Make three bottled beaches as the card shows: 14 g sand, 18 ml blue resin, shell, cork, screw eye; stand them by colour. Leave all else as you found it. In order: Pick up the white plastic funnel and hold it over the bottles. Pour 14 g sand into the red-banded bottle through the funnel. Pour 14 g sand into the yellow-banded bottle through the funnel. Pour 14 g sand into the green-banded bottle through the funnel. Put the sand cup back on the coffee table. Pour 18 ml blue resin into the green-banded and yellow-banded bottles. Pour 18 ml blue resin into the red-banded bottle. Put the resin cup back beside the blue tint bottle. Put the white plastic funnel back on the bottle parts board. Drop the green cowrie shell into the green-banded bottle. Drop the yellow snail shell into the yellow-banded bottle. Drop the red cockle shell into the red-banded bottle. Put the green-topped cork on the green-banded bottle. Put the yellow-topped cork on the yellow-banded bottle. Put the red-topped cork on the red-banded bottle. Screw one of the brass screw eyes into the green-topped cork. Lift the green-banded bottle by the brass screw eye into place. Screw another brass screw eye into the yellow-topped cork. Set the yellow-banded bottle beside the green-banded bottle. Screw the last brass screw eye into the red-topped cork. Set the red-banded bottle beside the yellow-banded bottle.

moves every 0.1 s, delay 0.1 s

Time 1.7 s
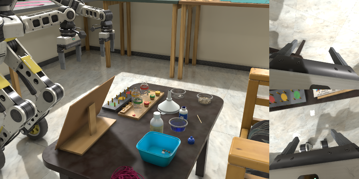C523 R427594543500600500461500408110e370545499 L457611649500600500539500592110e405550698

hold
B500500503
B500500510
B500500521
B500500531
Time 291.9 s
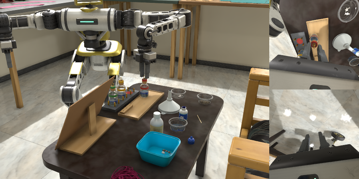C523 R344605575499600500456500590030e306564634 L508618566500600500573500432023e560555616

L500500500500442500500
L500500500500441500500
L500500500500441500500
L500501500500441501500e500498501
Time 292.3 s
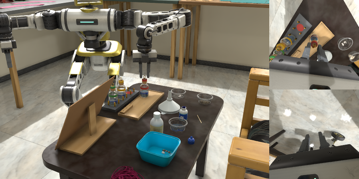C523 R344605575499600499456500590030e306564634 L508618566500600500599500515023e560556616

L500500500499441501500
L500500500500441500500
L500500500500441500500
L500500500500442500500
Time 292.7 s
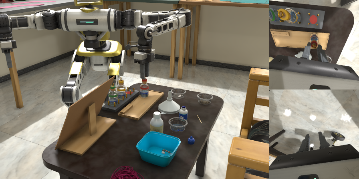C523 R344605575499600499456500590030e306564634 L508618566500600500550500587023e560555616

L500500501500442500500e499498499
L500500500500444500500
L500500500500464500500
L500501500500486500500
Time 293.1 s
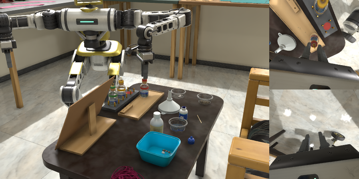C523 R344605575499600499456500590030e306564634 L508618566500600500465500594023e560555616

L500500500
hold
hold
hold
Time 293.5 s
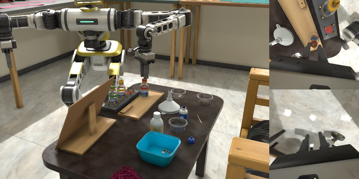C523 R344605575499600500456500590030e306564634 L508618566500600500454500589023e560555616

L500500500500501500477
hold
hold
hold
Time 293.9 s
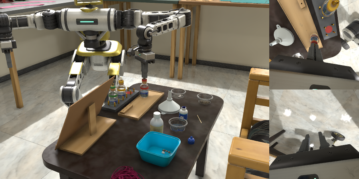C523 R344605575499600500456500590030e306564634 L508618566500600500455500589002e560555616

L500501500500509500500
L500503500500532500500
L500504500500551500500
L500504500500558500500e500498501
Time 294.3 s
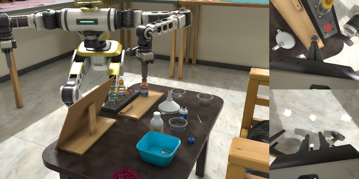C523 R344605575499600499456500590030e306564634 L508618566500600500475500597002e560556616

L500504500501559500500
L500504500501559500500
L500504501500559500500
L500504501500559500500
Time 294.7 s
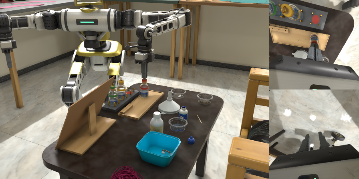C523 R344605575499600499456500590030e306565634 L508618566500600500559500581002e560555616

L500504501501559500500
L500504501501559500500e500497500
L500504500500560500500
L500504500500560499500
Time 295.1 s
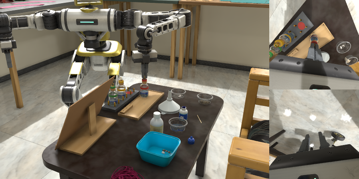C523 R344605575499600499456500590030e306564634 L508618566500600500600500504002e560555616

L500504501500559499500
L500504501500559500500
L501504501501559500500
L501504500501559500500e500498500
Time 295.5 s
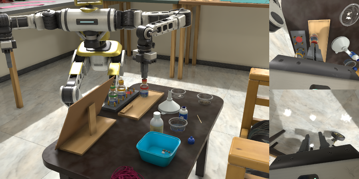C523 R344605575499600499456500590030e306564634 L508618566500600499565499424002e560556616

L500504500500559499500e499498498
L500504501500560499500e500498500
L501504501500560500500
L501504500500559500500
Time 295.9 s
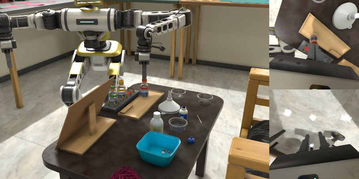C523 R344605575499600499456500590030e306565634 L508618566500600500481500402002e560555616

L500504500500559500500
L500504500500559499500
L501504500500559499500
L501504500500559500500e500497501
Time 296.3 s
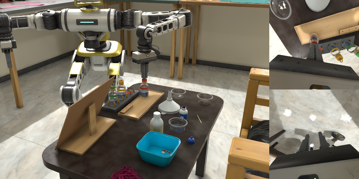C523 R344605575499600499456500590030e306565634 L508618566500600500411500454002e560556616

L501504500500559500500e499498499
L500504500500560500500e500500500
L500503500500550500500
L500501500500527500500
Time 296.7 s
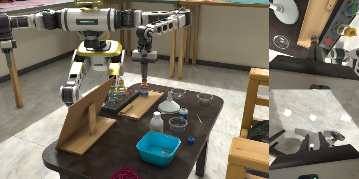C523 R344605575499600499456500590030e306564634 L508618566500600500409500541002e560555616

L500500500
hold
hold
hold
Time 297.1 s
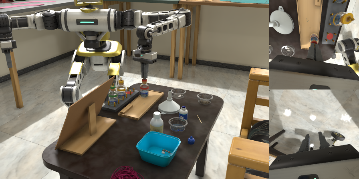C523 R344605575499600500456500590030e306565634 L508618566500600500421500561002e560555616

L500500500500500500521
hold
hold
hold
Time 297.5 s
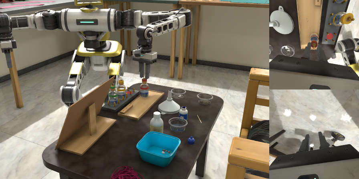C523 R344605575499600499456500590030e306565634 L508618566500600500421500561023e560555616

L500500500500493500500
L500500500500470500500
L500500500500450500500
L500500500500443500500
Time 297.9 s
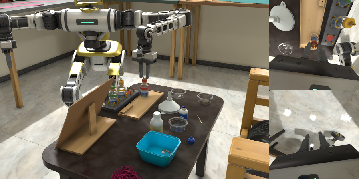C523 R344605575499600499456500590030e306565634 L508618566500600500410500544023e560555616

L500500500500441500500
L500500500500441500500e500497500
L500500500500441500500
L500500500500441500500
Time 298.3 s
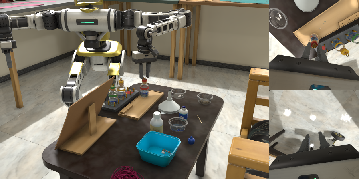C523 R344605575499600500456500590030e306564634 L508618566500600500409500458023e560556616

L500500500500441500500
L500500500500442500500
L500500500500442500500e499498499
L500500500500441500500
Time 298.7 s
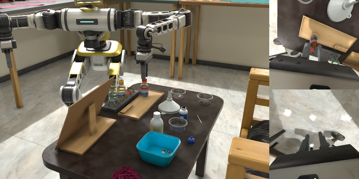C523 R344605575499600500456500590030e306564634 L508618566500600500476500403023e560556616

L500500500500441500500
L500501500500441500500
L500500500500441500500e500499500
L500500500500441501500
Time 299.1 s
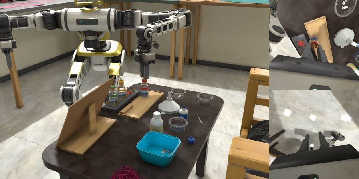C523 R344605575499600500456500590030e306564634 L508618566500600500562500421023e560556616

L500500500500441500500
L500500500500442500500e499498499
L500500500500442500500
L500500500500441500500
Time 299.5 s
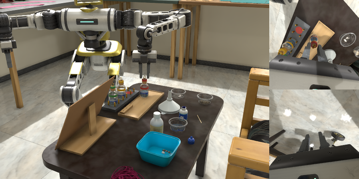C523 R344605575499600500456500590030e306564634 L508618566500600500600500499023e560555616

L500500500500441500500
L500500500499441500500
L500500500499441500500e500498501
L500500500500441501500
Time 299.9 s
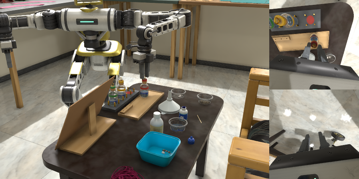C523 R344605575499600500456500590030e306564634 L508618566500600500563500578023e560556616

L500499500500442501500
L500500500500442500500
L500500500500449500500e499499499
L500500500500471500500
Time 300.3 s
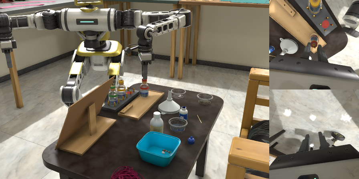C523 R344605575499600500456500590030e306564634 L508618566500600500479500598023e560556616

L500500500500491500477
hold
hold
hold
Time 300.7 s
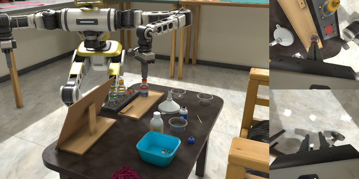C523 R344605575499600500456500590030e306564634 L508618566500600500454500589002e560555616

L500501500500507500500
L500503500500530500500
L500504500500550500500
L500505500500558500500e499499499
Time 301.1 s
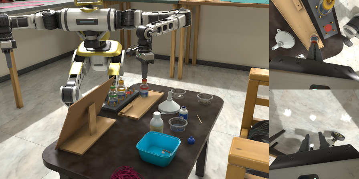C523 R344605575499600499456500590030e306564634 L508618566500600500473500596002e560555616

L500505501500559500500e500497501
L500505501500559500500
L500505501501559500500
L501505501501559500500
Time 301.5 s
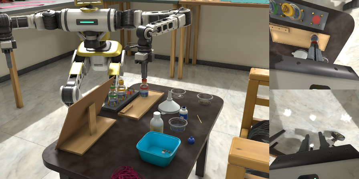C523 R344605575499600499456500590030e306565634 L508618566500600499557501582002e560555616

L501505501501560500500
L500505501500560499500
L500505501500559499500e500498500
L501505501501559500500
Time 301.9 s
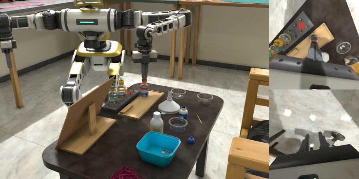C523 R344605575499600499456500590030e306565634 L508618566500600499600500506002e560556616

L501505500501552500500
L501504501501529500500
L500504501500509499500
hold
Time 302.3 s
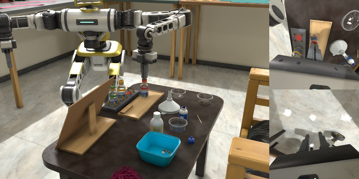C523 R344605575499600499456500590030e306565634 L508618566500600500580500441002e560555616

hold
hold
L501504501501525500500
L501505501501550500500
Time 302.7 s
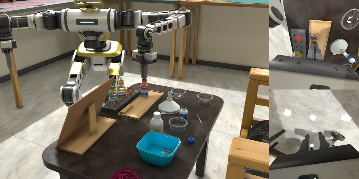C523 R344605575499600499456500590030e306565634 L508618566500600499580499440002e560555616

L501505500501558500500e501499501
L501504501500559500500e500497501
L500504501500560500500
L500505500500560499500
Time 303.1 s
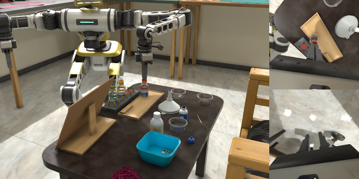C523 R344605575499600499456500590030e306565634 L508619566500600500510500401002e560555616

L501505500500559499500
L501504501500559500500
L501504501500559500500
L501505500500559499500e500498500
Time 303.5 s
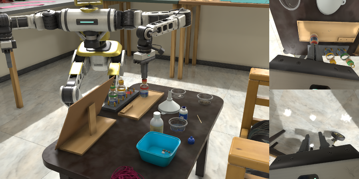C523 R344605575499600499456500590030e306565634 L508619566500600499428499430002e560556616

L501504500500559499500
L500504500501560500500
L500504500501560500500
L501504500500555500500
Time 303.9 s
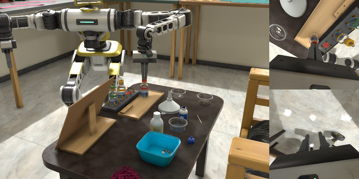C523 R344605575499600499456500590030e306565634 L508619566500600500401500513002e560555616

L501502501500534500500
L500500501500512500521
L500500500
hold
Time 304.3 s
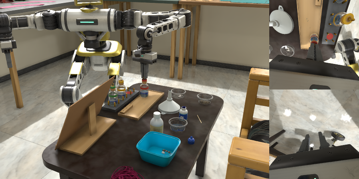C523 R344605575499600500456500590030e306565634 L508619566500600500421500561017e560556616

hold
L500500500500497500500
L500500500500479500500e499497499
L500500500500459500500
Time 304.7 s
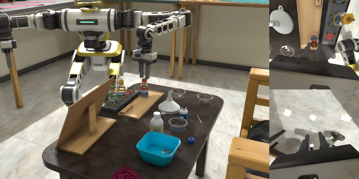C523 R344605575499600499456500590030e306565634 L508619566500600500420500560023e560556616

L500500500500451500500
L500500500500450500500
L500500500500450500500
L500500500500450500500e499498499
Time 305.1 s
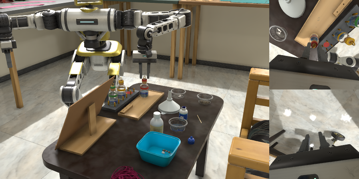C523 R344605575499600500456500590030e306564634 L508619566500600500400500495023e560556616

L500500500500449500500
L500500500500449500500
L500501500500450500500
L500500500500450500500
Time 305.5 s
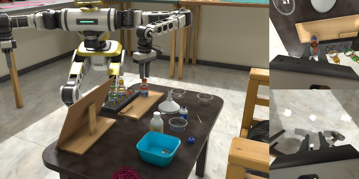C523 R344605575499600500456500590030e306564634 L508619566500600500432500427023e560556616

L500500500500450500500e500496501
L500500500500449500500
L500499500500449500500
L500501501500453500500
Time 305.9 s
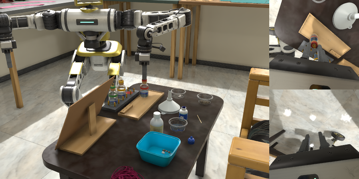C523 R344605575499600500456500590030e306565634 L508619566500600500502500400023e560555616

L500501500500471500500
L500500500500490500477
hold
hold
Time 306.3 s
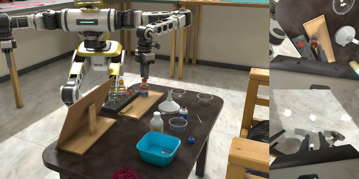C523 R344605575499600499456500590030e306565634 L508619566500600500546500411019e560555616

hold
L500500500500504500500
L500502500500520500500
L500504500500537500500
